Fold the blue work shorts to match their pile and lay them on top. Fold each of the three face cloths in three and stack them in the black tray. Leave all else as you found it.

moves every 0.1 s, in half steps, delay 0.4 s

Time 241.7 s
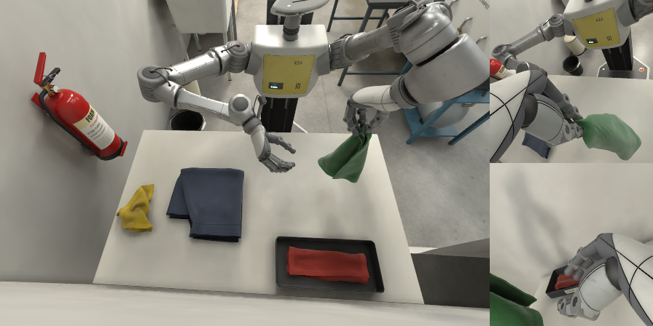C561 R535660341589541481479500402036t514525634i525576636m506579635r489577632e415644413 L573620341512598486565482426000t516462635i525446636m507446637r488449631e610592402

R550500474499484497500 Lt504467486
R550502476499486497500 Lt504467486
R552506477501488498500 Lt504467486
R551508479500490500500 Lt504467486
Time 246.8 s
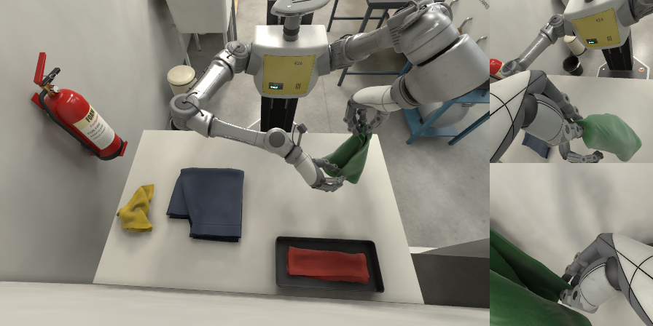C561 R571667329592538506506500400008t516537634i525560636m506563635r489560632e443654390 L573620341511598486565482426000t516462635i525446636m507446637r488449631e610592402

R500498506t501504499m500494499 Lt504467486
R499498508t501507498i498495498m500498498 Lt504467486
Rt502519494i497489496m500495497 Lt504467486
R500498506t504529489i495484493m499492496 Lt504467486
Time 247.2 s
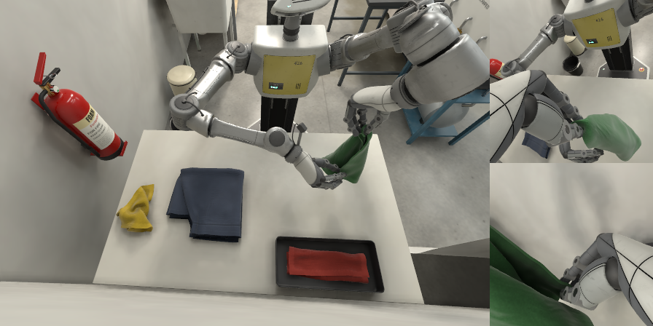C561 R571667330592538506506500400002t516539635i526555636m506558636r489553632e443654390 L573620341511598486565482426000t516462635i525446636m507446637r488449631e610592402

Rt504534485i494481491m499490495 Lt504467486
Rt504533485 Lt504467486
Rt504533485 Lt504467486
Rt504533485 Lt504467486
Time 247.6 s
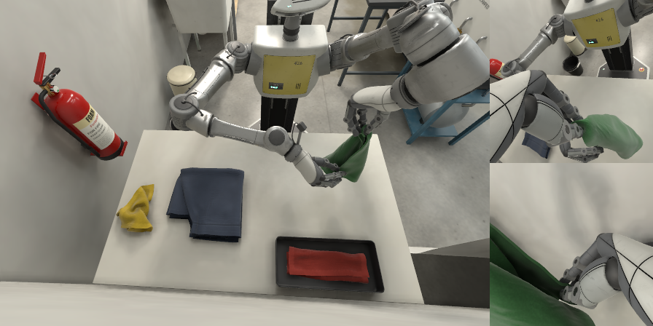C561 R571667331592538506506500400000t517539635i526555636m507556636r489551632e443655390 L573620341511598486565482426000t516462635i525446636m507446637r488449631e610592402

Rt504533485 Lt504467486
Rt504533485 Lt504467486
Rt504533485 Lt504467486
Rt504533485 Lt504467486
Rt504533485 Lt504467486
Rt504533485 Lt504467486
R497498501t504533485 Lt504467486
R492498499497496503500t504533485 L498500508500502500500t504467486
R484496497494492506500t504533485 L494500511t504467486
R477492495491486508500t504533485 L493502517500504500500t504467486e508504496
R471492491488484511500t504533485 L491506520501506498500t504467486e514506496
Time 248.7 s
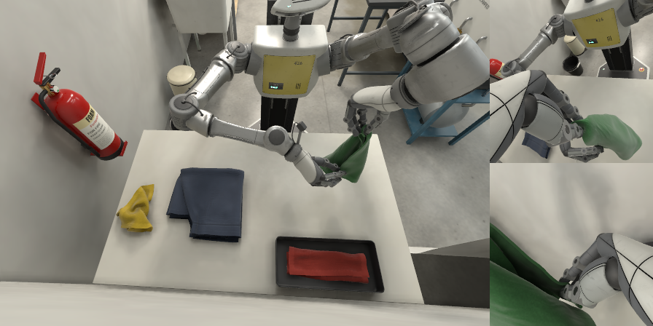C561 R571667331592538506506500400000t517540635i526555636m506555636r489551632e442655390 L573620341511598486565482426000t516462635i525446636m507446637r488449631e610592402

R468490490486482512500t504533485 L489508522499506497500t504467486e516506497
R468490490486482512500t504533485 L487510521498506499500t504467486e513504498
R468490490486480512500t504533486 L486510523498506499500t504467486e513506498
R470490490488480513500t504533486 L486510523498506499500t504467486e512506495
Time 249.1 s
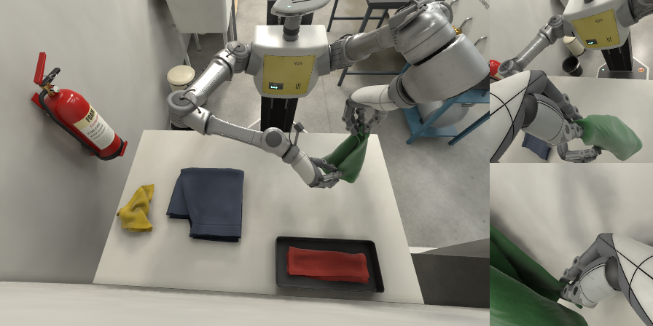C561 R568667330591541509512497401000t517540635i526555636m506555636r489551632e441650392 L572621342511598486564482425000t516462635i525446636m507446637r488449631e611592403

R470490490487482515500t504533485 L485512520498506499500t504467486e510508495
R471490491485482514500t504533485 L485512520498506499500t504467486e509508492
R471490493486482512500t504533485 L485512520498506499500t504467486e507508492
R473492493488480513500t504533485 L483512522500508500500t504467486e504508493
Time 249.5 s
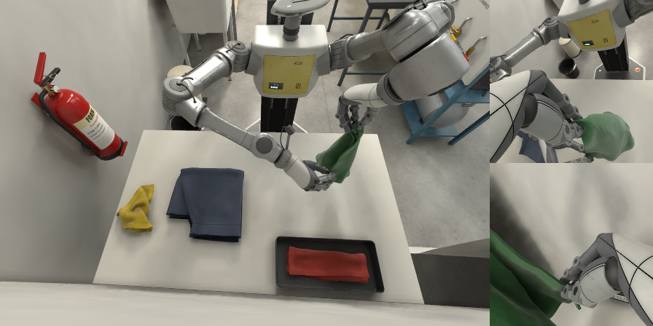C561 R561665328584551517527488405000t517540635i526555636m506555636r489551632e441633396 L569623346512598484560480423000t516462635i525446636m507446637r488449631e616592404

R473492493487480515500t504533485 L481514521500508500500t504467486
R475492492487480515500t504533485 L481516521498506499500t504467486
R475490492486482512500t504533486 L481516519498506499500t504467486
R475492492486482512500t504533486 L479516520498506499500t504467486
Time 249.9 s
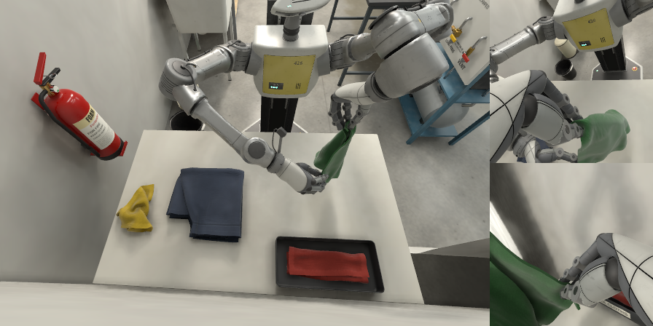C561 R554664326577560522540482410000t517540635i526555636m506555636r489551632e445622399 L566626350512598483557479420000t516462635i525446636m507446637r488449631e619592404

R477492493486480512500t504532486 L477518520498506499500t504467486
R479492493488480513500t504532485 L477520520498506499500t504467486e500512487
R479490493487480515500t504532485 L479520519498506499500t504467486e502518482
R480492496485482514500t504532485 L478520516498506499500t504467486
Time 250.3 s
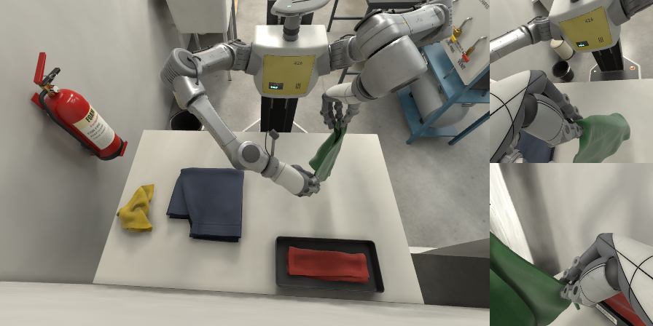C561 R549663324568569526554478419000t517540635i526555636m506555635r489551632e449617399 L562629353512598481553478418000t516462635i525446636m507446637r488449631e620592404

R482492496486482512500t504532486 L478518516498508499500t504467486
R480490498486480512500t504532486 L473518519498508499500t504467486
R480490498488480513500t504532486 L473518519498506499500t504467486
R482490496488480513500t504532486 L474520517498506499500t504467486
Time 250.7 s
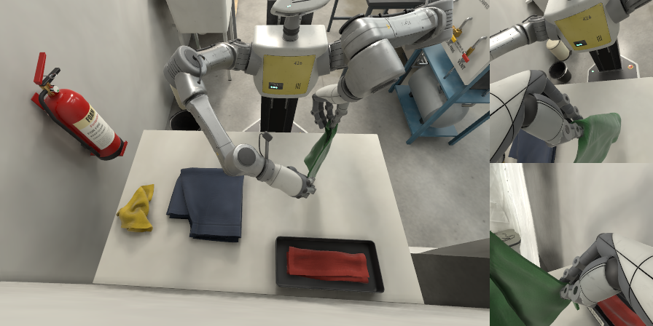C561 R544662322557577528567476430000t517540635i526555636m506555635r489551632e454615399 L557634357512597479549476416000t516462635i525446636m507446637r488449631e620594403

R484490497486482512500t504532486e516516482 L474520515498506499500t504467486
R485490500486480512500t504532486e512522483 L474520515500506500500t504467486
R484492499486480512500t504532486 L472518516500506500500t504467486e487514483
R485492500488480513500t504532486 L470518514498506499500t504467486e488520479
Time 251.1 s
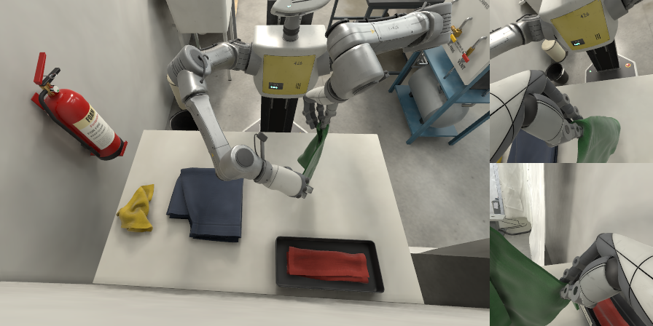C561 R539661321546584527578476442000t517540635i526555636m506555635r489551632e457615397 L552638360512597477545475414000t516462635i525446636m507446637r488449631e619594402

R487490500487482515500t504532486 L471518512498506499500t504467486
R489488503486482512500t504532486 L470520514497508501500t504467486
R486490506486480512500t504532486e514514488 L470518514497508501500t504467486
R486490506488480513500t504532486e514518488 L471518512498506499500t504467486
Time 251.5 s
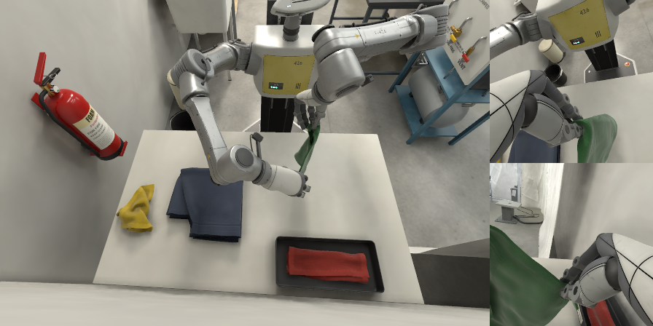C561 R535660320535591524587478455000t517540635i526555636m506555635r489551632e459617396 L546642362511597476541474413000t516462635i525446636m507446637r488449631e616596400

R486492504488482513500t504532486e516514488 L469518511498506499500t504467486
R488490505486482512500t504532486 L467518511498506499500t504467486
R489490507486480512500t504532486 L469516511498506499500t504467486e474518481
R491490508487480515500t504532486 L469516511498506499500t504467486e476526476
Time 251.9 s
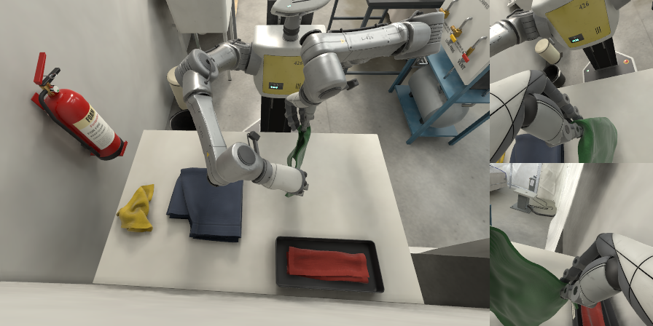C561 R532658320524595519594482470000t517540635i526555636m506555635r489551632e462617395 L540646364510596474537472411000t516462635i525446636m507446637r488449631e613597398

R492492506487480515500t504532486 L470516509497506501500t504467486
R492492506488482513500t504532486 L468516507497506501500t504467486
R489492507488482511500t504532486 L468514509498506499500t504467486
R491492508488484511500t504532486 L470512509498506499500t504467486
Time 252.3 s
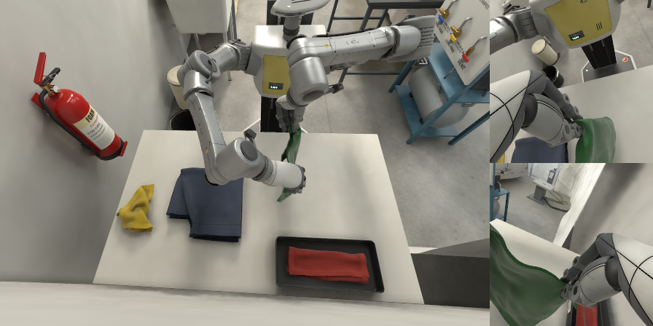C561 R529657320514598511598488484000t517540635i526555636m506555635r489551632e464616394 L533650366510596473533471410000t516462635i525446636m507446637r488449631e608600395

R494494506491488510500t504532486 L479510506498506499500t504467486
R498496506494492506500t504532486 L488506505t504467486
R501498504497496503500t504532486 L495502503t504467486
Rt504532486 L499500502t504467486
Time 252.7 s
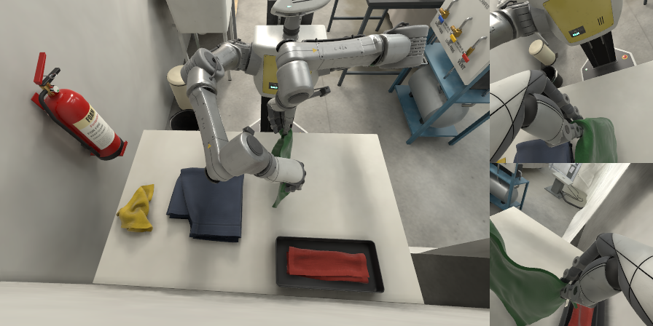C561 R526655320504600504600496497000t517540635i526555636m506554635r489551632e467614395 L526654367509595471529470409000t516462635i525446636m507446637r488449631e603602393

Rt504532486 Lt504467486
Rt504532486 Lt504467486
Rt504532486 Lt504467486
Rt504532486 Lt504467486
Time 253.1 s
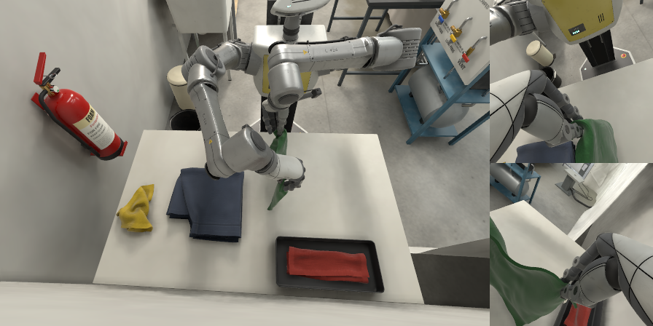C561 R525655321500600500600500502000t517540635i526555636m506554635r489551632e467613395 L524655367509595471527469409000t516462635i525446636m507446637r488449631e601602393

Rt504532486 Lt504467486
R501498504t504532486 Lt504467486
Rt504532486 Lt504467486
Rt504532486 Lt504467486
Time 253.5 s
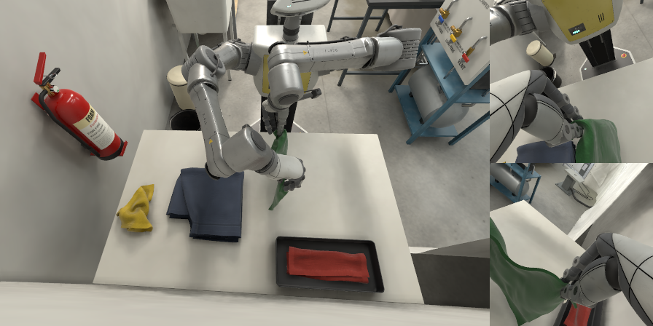C561 R525655321500600500600500502000t517540635i526555636m506554635r489551632e467613395 L524655367509595471527469409000t516462635i525446636m507446637r488449631e601602393

Rt504532486 Lt504467486
Rt504532486 Lt504467486
Rt504532486 Lt504467486
R497506503t504532486 L495504503t504467486
